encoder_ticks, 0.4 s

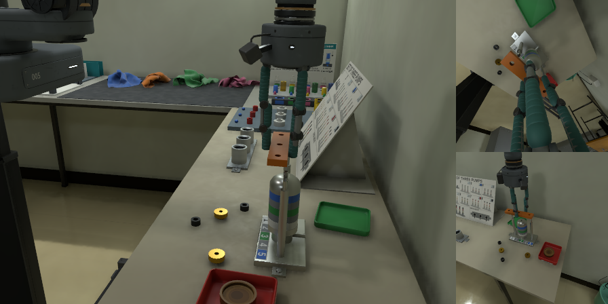R joints -1 7 45 83 -17 61 -113, 643 -50 204, -1 0 -100, 100 0 -1, 47. Torso joints 864. Base. Camera 658 -694 429, -17 92 -36, 98 18 1
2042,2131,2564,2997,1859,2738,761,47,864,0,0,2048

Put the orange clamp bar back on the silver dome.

2049,2124,2599,2943,1855,2755,755,42,864,0,0,2048
